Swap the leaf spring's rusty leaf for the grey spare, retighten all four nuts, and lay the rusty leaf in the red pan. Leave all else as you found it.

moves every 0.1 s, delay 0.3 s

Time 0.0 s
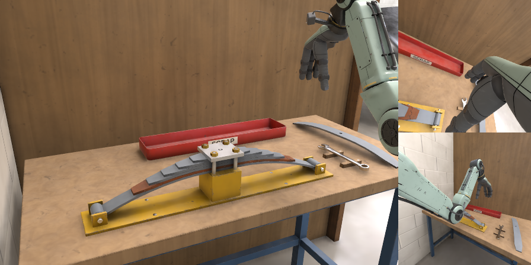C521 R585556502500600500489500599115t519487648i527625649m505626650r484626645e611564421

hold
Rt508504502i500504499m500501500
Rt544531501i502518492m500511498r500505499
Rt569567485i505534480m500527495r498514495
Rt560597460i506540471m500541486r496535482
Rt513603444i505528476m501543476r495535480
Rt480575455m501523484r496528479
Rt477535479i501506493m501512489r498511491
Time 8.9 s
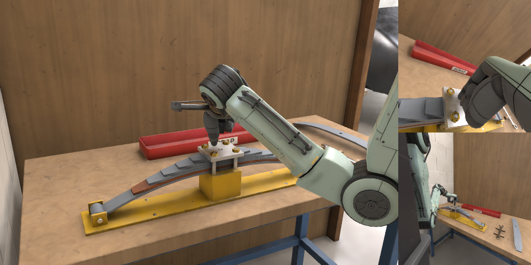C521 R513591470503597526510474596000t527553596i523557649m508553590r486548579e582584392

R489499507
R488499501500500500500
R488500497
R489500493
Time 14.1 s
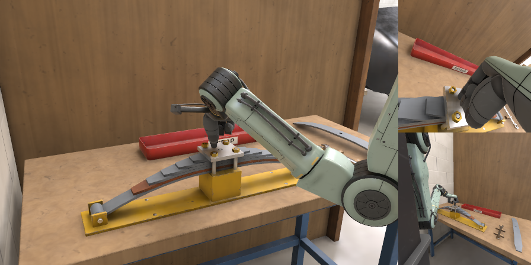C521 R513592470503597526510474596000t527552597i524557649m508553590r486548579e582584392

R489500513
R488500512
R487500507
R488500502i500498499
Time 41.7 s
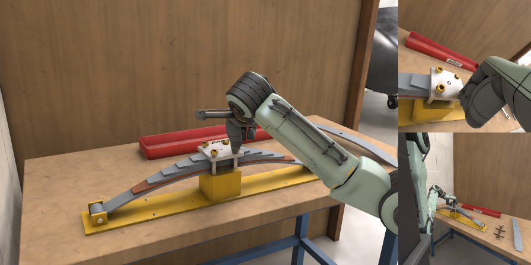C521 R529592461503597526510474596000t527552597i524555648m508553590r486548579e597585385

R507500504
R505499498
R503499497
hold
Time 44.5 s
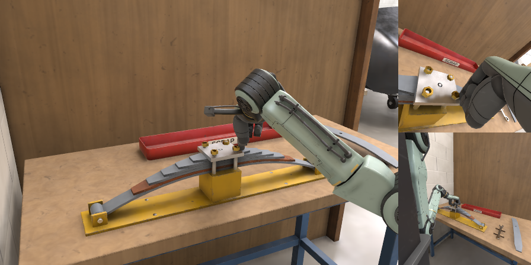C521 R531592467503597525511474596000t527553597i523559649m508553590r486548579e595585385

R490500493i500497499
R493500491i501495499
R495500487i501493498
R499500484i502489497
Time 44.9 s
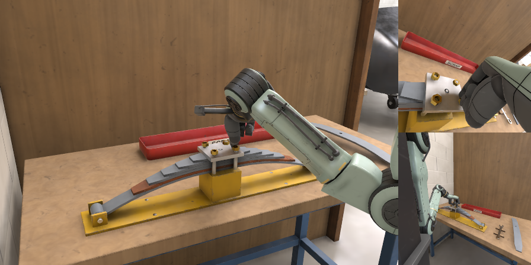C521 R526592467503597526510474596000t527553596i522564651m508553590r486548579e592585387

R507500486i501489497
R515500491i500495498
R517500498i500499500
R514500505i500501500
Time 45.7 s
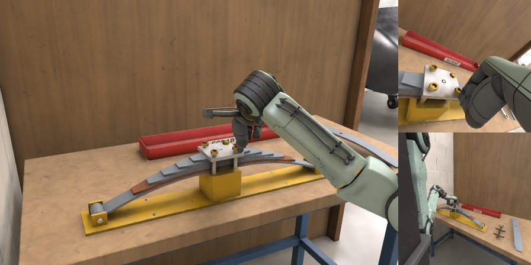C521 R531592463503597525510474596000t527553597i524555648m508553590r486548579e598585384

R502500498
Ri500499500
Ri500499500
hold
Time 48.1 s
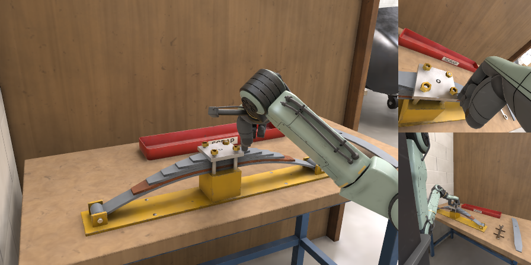C521 R534592466503597525510475596000t527552597i524557649m508553590r486548579e598585384

R487500527
R487500516i499502501
R487499504
R488499500i500501500
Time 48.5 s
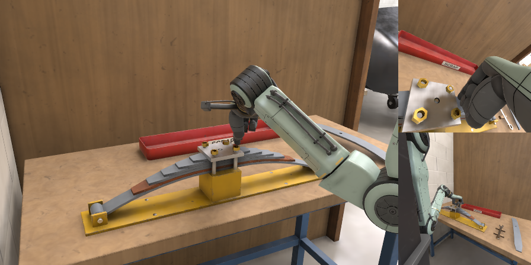C521 R529592479503597525510475596000t527552597i524556648m508553590r486548579e589585390

R489500502
R488500501
R488501498i500501500
R490501494
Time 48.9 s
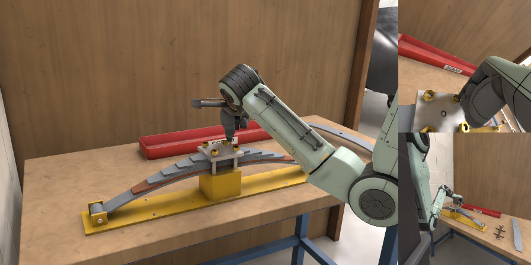C521 R524592481503597526511474596000t527553597i523561650m508553590r486548579e585584393

R492501490i499499500
R496500487i500494499
R500500485
R508501487i501493498
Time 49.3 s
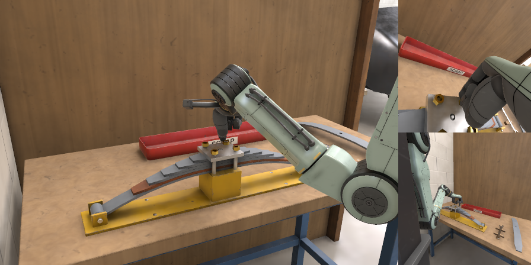C521 R519592479503597526510474596000t527553596i522565651m508553590r486548579e583584393

R515502491i501492498
R521502496i500491497
R520499503i501493497
R512499510i501492497
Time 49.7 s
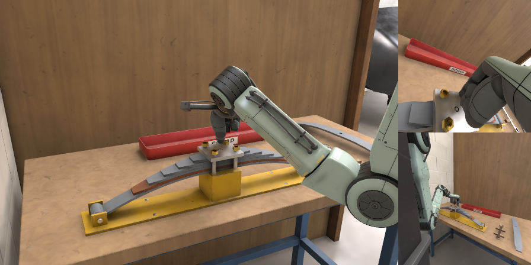C521 R519592474503597526510474596000t527553596i523558649m508553590r486548579e586585391

R505501513i500499500
R499501512
R496500510i499505502
R492499508i499505502
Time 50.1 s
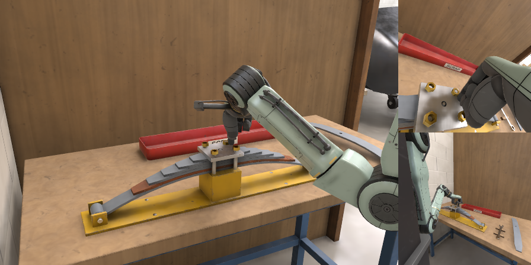C521 R526592477503597525510474596000t527552597i524553647m508553590r486548579e588585390

R488500507i499504501
R486501503
R487501498
R490500493
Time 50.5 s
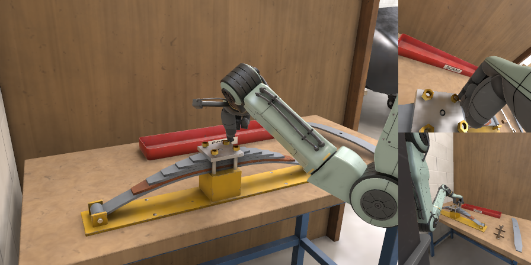C521 R524592481503597525511474596000t527553597i523560650m508553590r486548579e585584393

R493500490
R495500486i501495499
R499501484i501492498
R507502486i502488497
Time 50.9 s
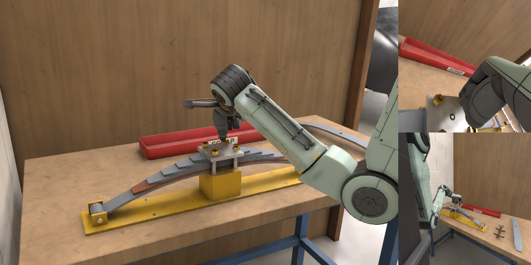C521 R519592479503597526511474596000t527553596i522565651m508553590r486548579e583584394

R515502490i501489497
R521502496i501487496
R523501502
R515499509i500499500
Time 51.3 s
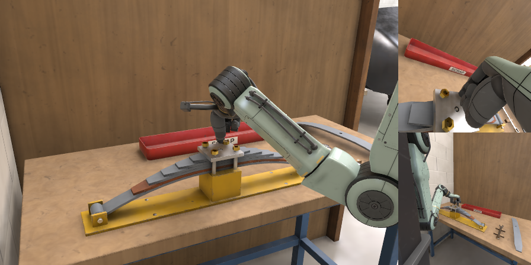C521 R519592474502596526509474596000t527553596i524560650m508553590r486548579e586584391

R509500511i500502501
R505501505
R504500498
R503499496
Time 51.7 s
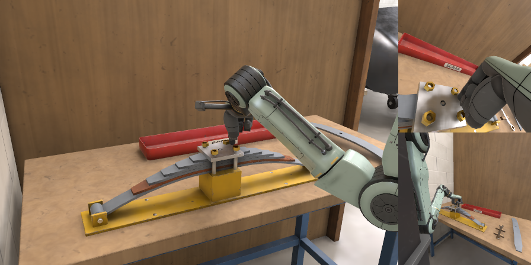C521 R527592477503597525510474596000t527552597i523556648m508553590r486548579e589585390

hold
hold
hold
hold
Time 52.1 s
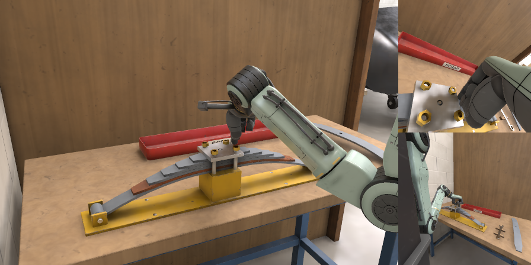C521 R528592476503597526510474596000t527552597i524557649m508553590r486548579e590585389

R495500507
R489500513
R488500512
R488500507i499501500
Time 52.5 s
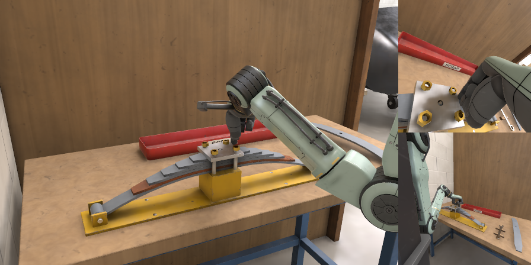C521 R527592478503597526510474596000t527552597i524557649m508553590r486548579e589585390

R487500502
R487500497
R489500492i500499500
R491500489
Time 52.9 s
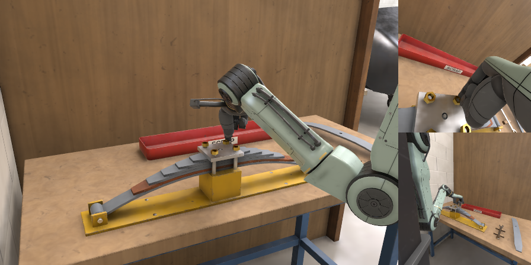C521 R523592482503597525511474596000t527552597i523559649m508553590r486548579e584584393

R495500485i500497499
R500500483i501494498
R508501485i501494498
R516501490
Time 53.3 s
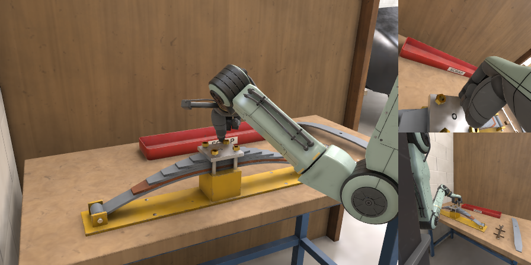C521 R518592478503597526510474596000t527553596i522562650m508553590r486548579e583584393

R516499498
R514500505i500501501
R509501509
R505500511
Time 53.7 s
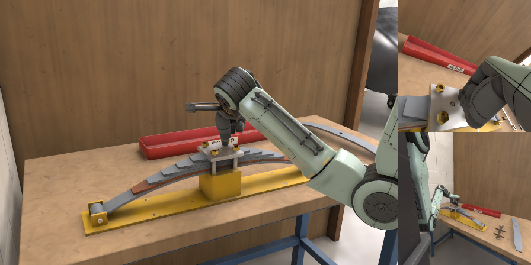C521 R523592474503597526510474596000t527552597i523556648m508553590r486548579e587585390

R500500511i500501500
R496500511
R492500510i499504502
R487500508i499506503
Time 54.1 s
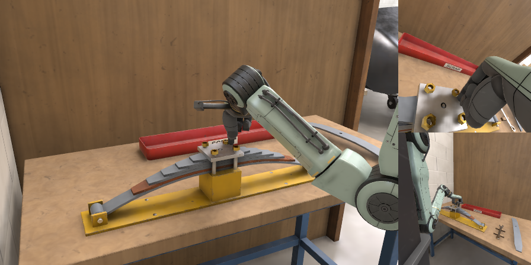C521 R526592478503597525510474596000t527553596i524552646m508553590r486548579e588585391

R483500504i499505502
R484501499i500502500
R488500493i500499500
R492500489
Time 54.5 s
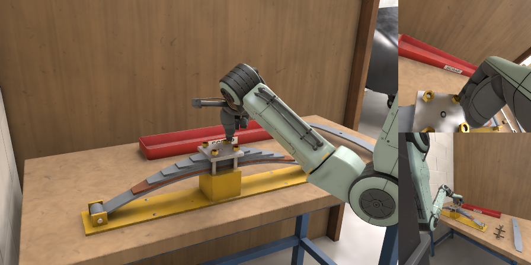C521 R523592481503597525511474596000t527553596i523560650m508553590r486548579e584584393

R496500486
R499500484i500497499
R507500486i501490497
R515500489i501490497
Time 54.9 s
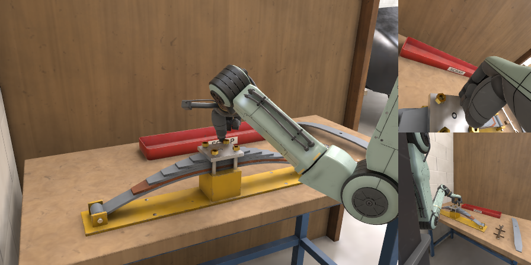C521 R519592478503597526510474596000t527553596i522566651m508553590r486548579e583584393

R521500495i501488496
R524500501i500491497
R515499509i500499500
R505501512i500502501
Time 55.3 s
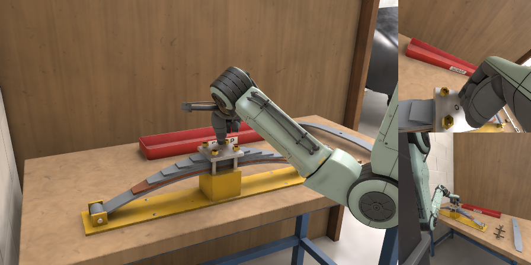C521 R522592474503597526510474596000t527553596i523556648m508553590r486548579e587585390

R497502512i500502501
R495500510
R493499508i500501500
R489499506
